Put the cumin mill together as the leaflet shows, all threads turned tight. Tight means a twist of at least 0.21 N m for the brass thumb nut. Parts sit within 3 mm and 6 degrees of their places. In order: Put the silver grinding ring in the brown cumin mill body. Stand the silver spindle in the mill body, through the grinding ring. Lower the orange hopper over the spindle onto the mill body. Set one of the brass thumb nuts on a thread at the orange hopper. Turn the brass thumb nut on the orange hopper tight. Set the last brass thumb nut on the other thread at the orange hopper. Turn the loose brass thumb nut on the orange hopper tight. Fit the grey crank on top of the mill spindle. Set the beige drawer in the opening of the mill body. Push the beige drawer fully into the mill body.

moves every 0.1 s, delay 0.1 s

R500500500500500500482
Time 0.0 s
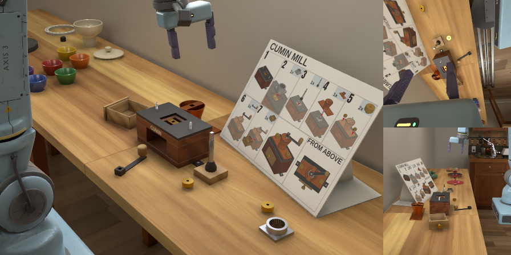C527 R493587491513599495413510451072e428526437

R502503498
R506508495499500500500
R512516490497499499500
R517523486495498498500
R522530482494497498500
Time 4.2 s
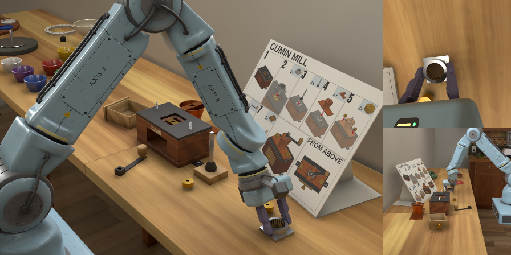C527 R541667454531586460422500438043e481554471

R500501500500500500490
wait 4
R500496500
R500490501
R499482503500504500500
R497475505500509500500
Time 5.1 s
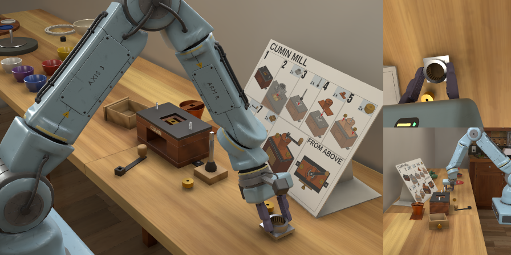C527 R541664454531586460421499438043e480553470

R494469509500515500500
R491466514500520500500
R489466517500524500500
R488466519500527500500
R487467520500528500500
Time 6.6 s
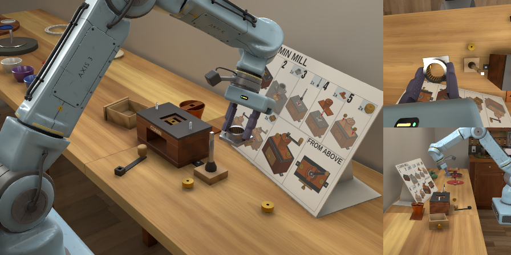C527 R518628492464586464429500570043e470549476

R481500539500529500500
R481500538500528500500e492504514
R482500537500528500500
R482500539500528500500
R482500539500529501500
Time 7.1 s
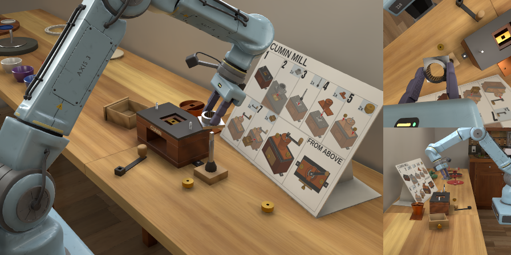C527 R507628513451586488476500597043e467552483

R483502538500528501500
R484504537500528500500
R484507537500529500500
R485511535500528500500
R486516534500528500500
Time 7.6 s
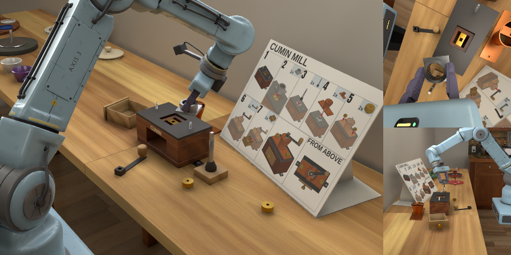C527 R497630534451586515530500595043e458552489

R487519532500527500500e478506519
R488518528500525500500
R491515524500521500500
R494511517500515500500
R496507510500509500500
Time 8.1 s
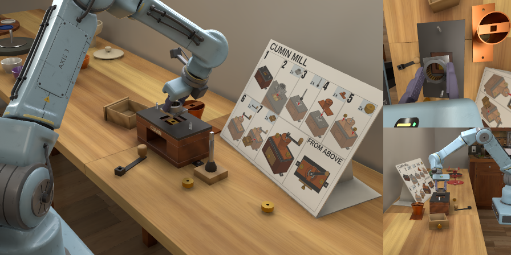C527 R490639550463586535569500572043e447555498

R498504504500505500500
hold
hold
hold
R500499500
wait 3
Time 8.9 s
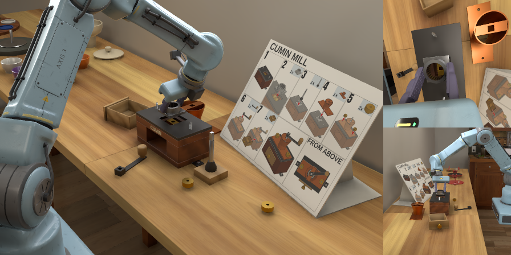C527 R489641552465586538573500568043e445555500

R501503497493500500500
R503507495487500501500
R502507498490501501500
R501505499496501500500
R500505499499500500500
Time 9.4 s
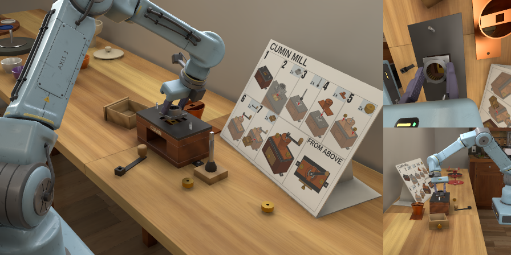C527 R490643551465590526574509567043e445558503

R500505500
R500503502
R500500504
R501500503504500500500
R500500500508500499500
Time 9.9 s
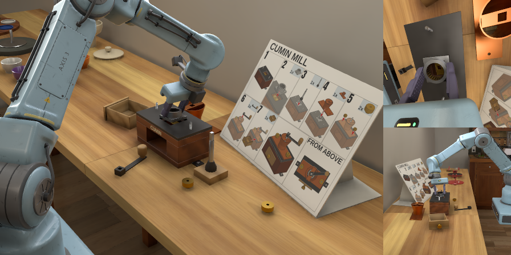C527 R490645551465590526574509567043e445560504

R500501499509500499500
R500502499506500499500
R500502499
hold
hold
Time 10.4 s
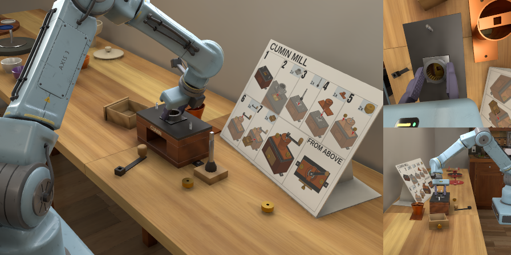C527 R490646551466587536574500568043e446558501

R500502500
R500504500501500500510
hold
hold
hold
hold
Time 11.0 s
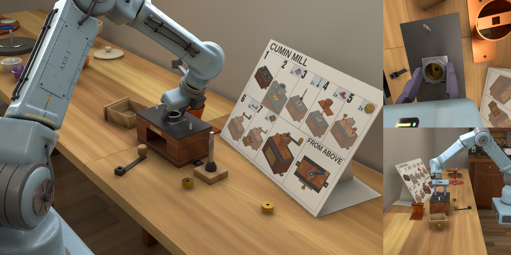C527 R491647552467587537574499567050e447558502

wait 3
R497500497
R498498497
R501491495
R503482493499500501500
R507476489499503501500
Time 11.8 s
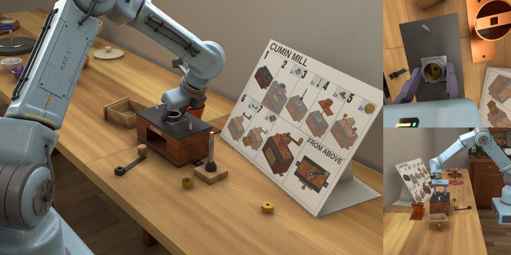C527 R491646551467587537574499567054e447557501

R510477486500507501500
R512481478501513501500
R513485473501519501470e492485486
R514492468501524501500e490486487
R515498464502527501500e491487486
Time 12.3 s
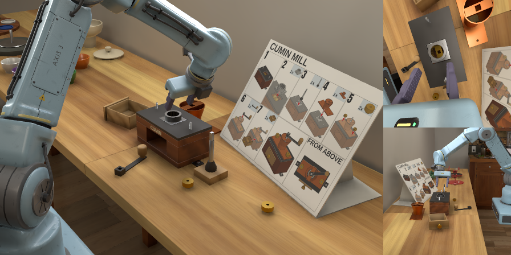C527 R497634541474586544586500552051e445550493

R517500462502529501500
R517500462502529500500
R516500461502529500500
R516500462502528500500
R515501466502525500500
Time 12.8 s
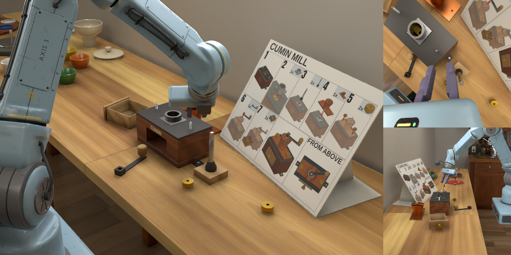C527 R506634521500584555600500500023e441543485

R512501471502522499500
R509500479501516499500e494499500
R506500487500510500500
R503500494500505500500
R501500498
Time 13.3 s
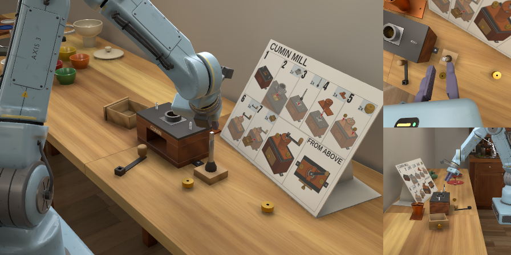C527 R512634507520582554594500465023e438541483

hold
hold
hold
R499508502
R499518504
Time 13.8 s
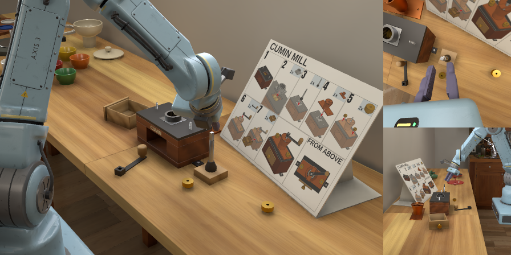C527 R513634507521582553593500463023e438541483

R501526506
R502529508500500501500
R502524509
R502517508500500500493
R500510506
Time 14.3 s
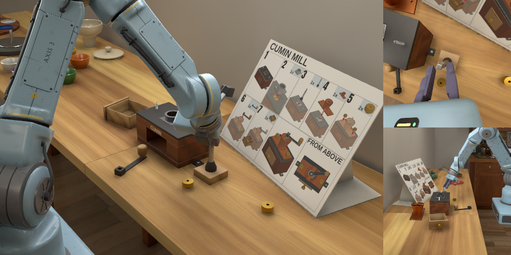C527 R513647510520582553593501463023e444549493

R499505504
R498501502
hold
hold
R500500500500500500484
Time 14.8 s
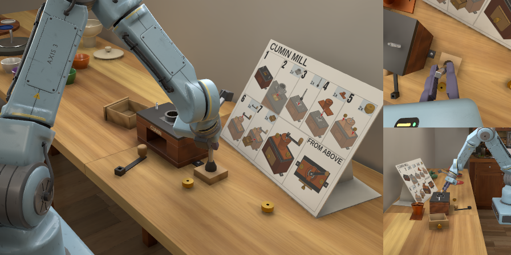C527 R513649512521582553593500463016e444551495

hold
hold
hold
hold
hold
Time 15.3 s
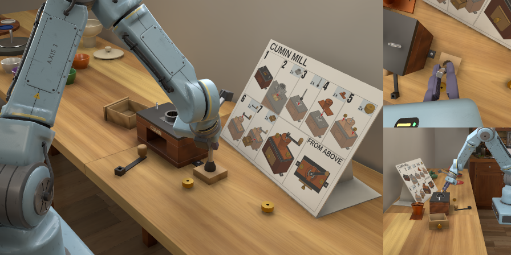C527 R513649512521582553593500463011e444551495

hold
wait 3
R500495500
R500489500
R500480500
R500473500
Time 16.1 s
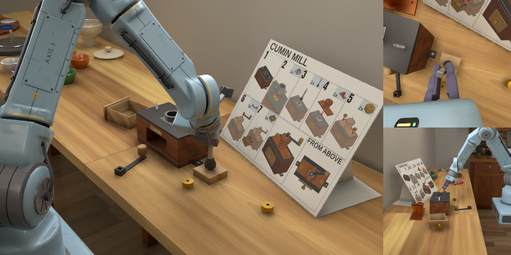C527 R513646512521582553593500463011e443550494

R499465502501498500500e484482481
R496459506501496500500
R491460514500494500500
R486461521500491500500
R480470531500488500500
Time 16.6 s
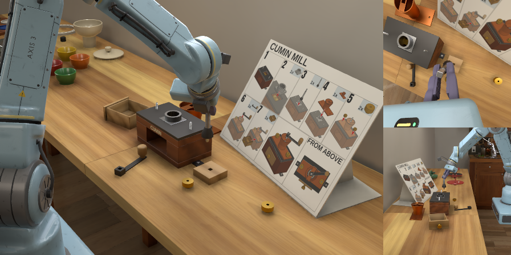C527 R510626516516582555596501471011e435540482

R476479538500486500500
R472490545500484499500
R470499546500485499500
R473506542500487500500e492510518
R477508535500488500500
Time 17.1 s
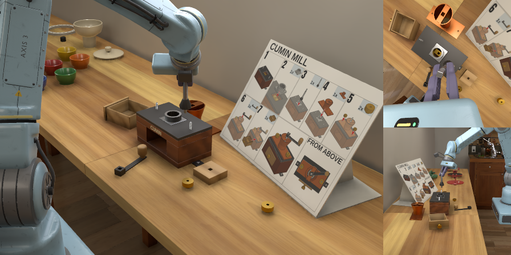C527 R495619538502582557600500497011e428539481

R484508524500491500500
R490506514501495500500
R496504507
R499501501500499500500
hold
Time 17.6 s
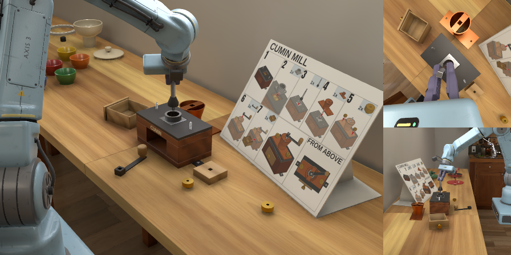C527 R489623548495582557600500509011e426543487

hold
R500500500
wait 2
R500506500
R500511500
R500512500
R499509500
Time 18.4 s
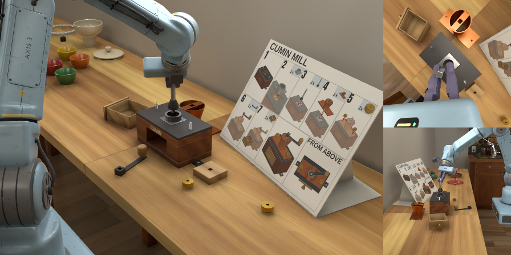C527 R489625548495582557600500509011e427543489

R499508500
R500508499
R500509499
R500509500
R500506500
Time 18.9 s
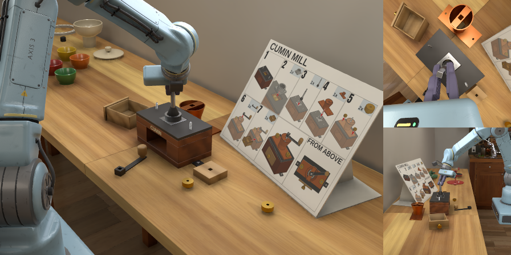C527 R488631548495582557600500509011e428545491

hold
hold
hold
R500503500
R500506500
R500507500
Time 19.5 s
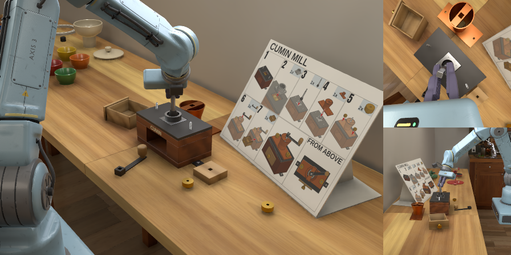C527 R488633548495582557600500509011e428546492

R500506500500500500510
hold
hold
hold
hold
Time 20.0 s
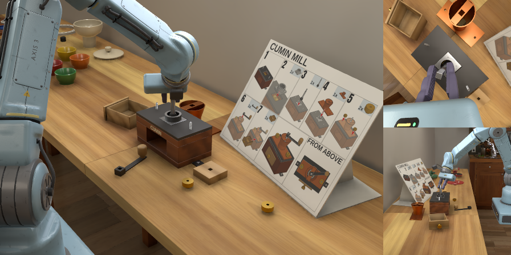C527 R488635548495582557600500509021e429547493

hold
R501498499
R501496498
R502490496
R502484495
R504481497500504500500
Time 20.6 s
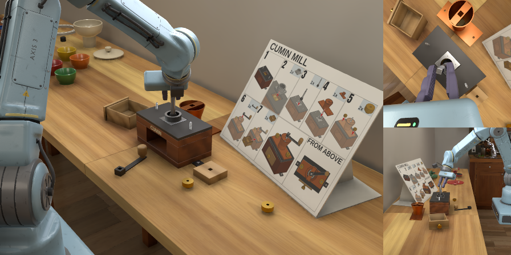C527 R489632547495582557600499509021e429546492

R505482504499508500510
R507489517498514500500e483508513
R510498528498520500500
R512508538498526501500
R513515542498529501500
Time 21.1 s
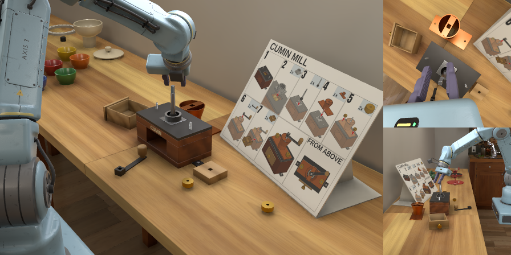C527 R493626555509584554599500484031e422548495

R513522543498530501500
R511527538498530501500
R510529530498527501500
R507528522498522501500
R505522514499516501500
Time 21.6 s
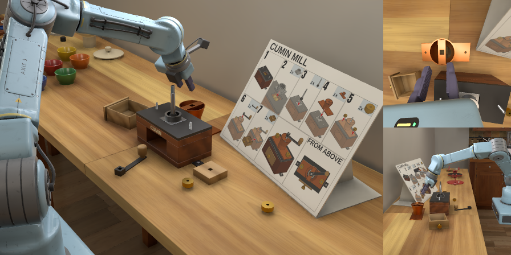C527 R499639575533586538576500435031e412574518

R503515508500511500500
R502507503
R500502501
hold
R500500500500500500500
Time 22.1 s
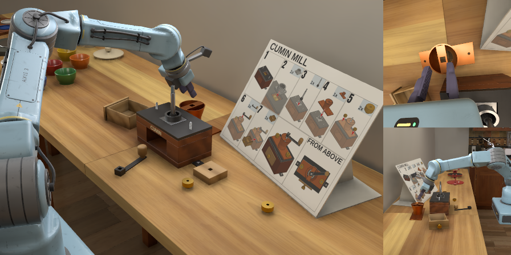C527 R500644578537587533567500426031e410585523

hold
hold
R501508500
R502516501500501500500
R503522502e501516507
R503522503
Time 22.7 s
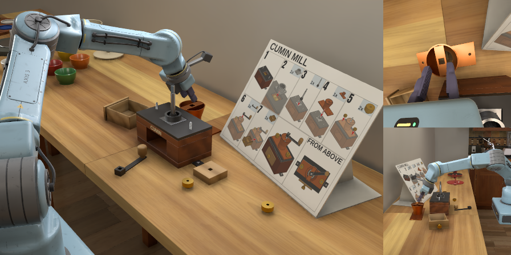C527 R500649578538587533566500425031e410587524

R504519504
R504513505500500500495
R502507504
R500503503
R499501502
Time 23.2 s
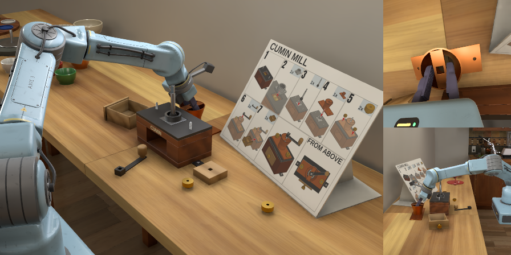C527 R502657581538587533566500425026e412594527

hold
hold
R500500500500500500474
hold
hold
hold
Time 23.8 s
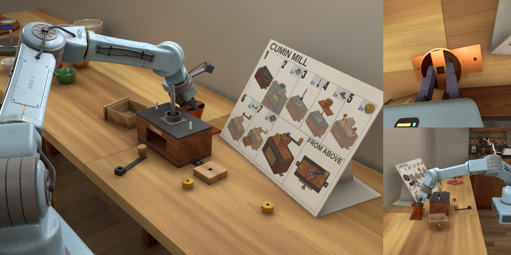C527 R502657581538587533566500425022e412594527

hold
hold
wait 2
R500495500
R500489500
R500476499
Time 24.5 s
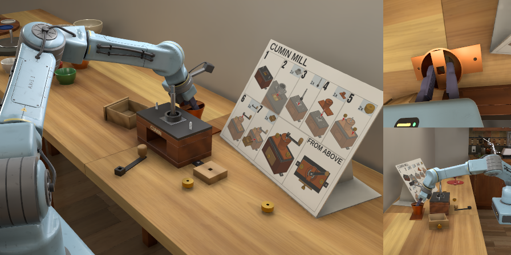C527 R502656581538587532566499425022e412594527

R499464497
R498452495501501500500
R497446494
R497441493500501500500
R497441491e498476487
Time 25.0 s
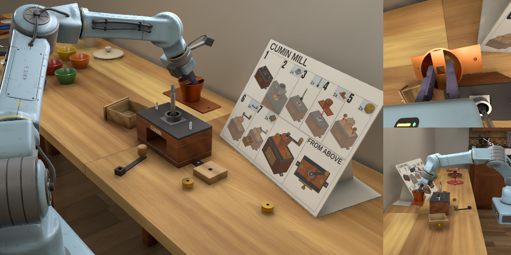C527 R501634579538587532565500424022e411583522

R497441491500501500500e499477486
R496442490
R494449483
R491460476501501500500
R488475467
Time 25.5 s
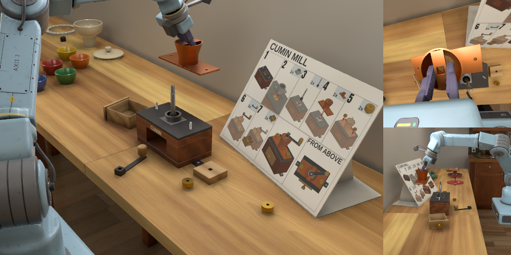C527 R499605571538587531564499423022e410569514

R485488459500501500500
R484503456
R484515458500501500500
R488527468500502500500
R491535477
